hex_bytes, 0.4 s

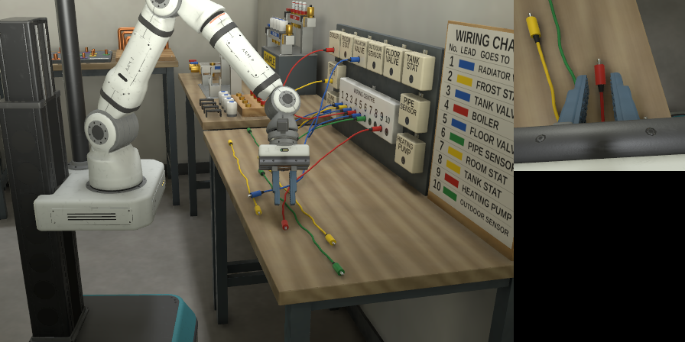R 64 467 1129, 2 82 -57, -100 0 -3, 23. Base. Camera 526, 0 33 94, 100 0 0

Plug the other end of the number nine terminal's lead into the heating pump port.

78D7F19718108007E9CAD800800800
